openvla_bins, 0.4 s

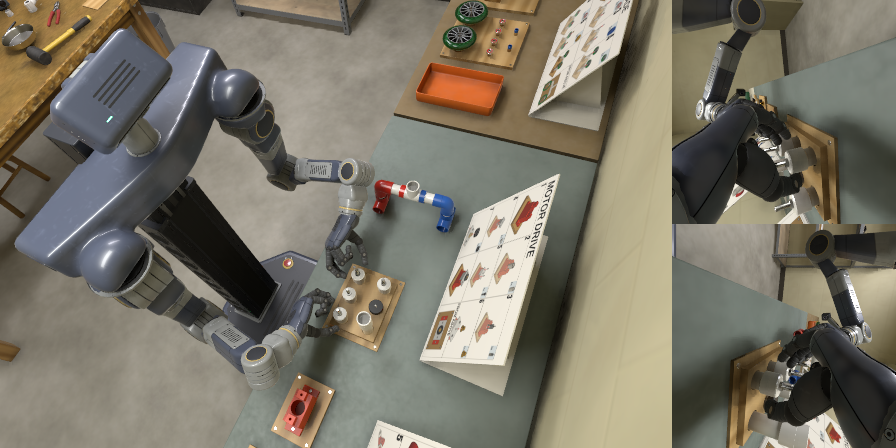R -12 220 1049, 83 10 55, -23 -84 50, 52, tips 15 13 124, 24 81 125, 6 81 125, -10 40 66, -22 39 60. L 44 108 1100, 46 87 20, 87 -48 10, 48, tips 15 -16 124, 24 -78 125, 6 -78 125, -10 -40 66, -21 -39 59. Base. Camera 1072, -16 -47 -87

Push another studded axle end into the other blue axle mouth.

141 129 136 128 128 128 112 128 131 128 128 125 128 128 125 128 128 128 128 128 128 128 135 141 131 128 129 128 126 128 128 128 128 128 128 128 128 128 128 128 128 128 128 128 128 128 128
